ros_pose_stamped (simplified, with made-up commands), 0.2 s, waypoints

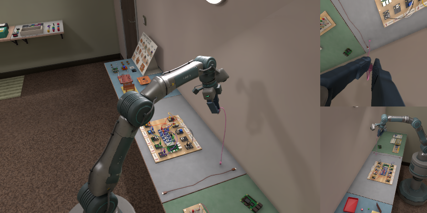R 678 -81 360, 19 -24 -95, 90 42 8, 9. Base. Camera -148 -598 1063, 54 61 -58, 73 -68 -3
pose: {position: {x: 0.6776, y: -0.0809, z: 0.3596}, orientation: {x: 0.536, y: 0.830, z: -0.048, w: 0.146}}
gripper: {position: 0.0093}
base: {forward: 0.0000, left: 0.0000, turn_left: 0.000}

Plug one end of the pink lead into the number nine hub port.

gripper: {position: 0.0066}
base: {forward: 0.0000, left: -0.0002, turn_left: 0.000}
